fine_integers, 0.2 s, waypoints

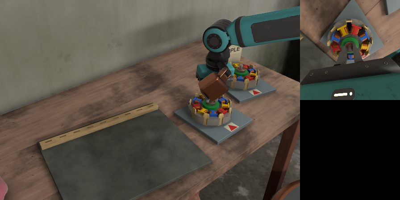R 410 -390 81, 0 -1 -100, -99 10 0, 19. Camera 855 439 710, -22 -79 -57, -96 27 0
41026,-38964,8057,21044,-23321,110,1919

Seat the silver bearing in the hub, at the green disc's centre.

40951,-38908,5827,21038,-23326,2,1916
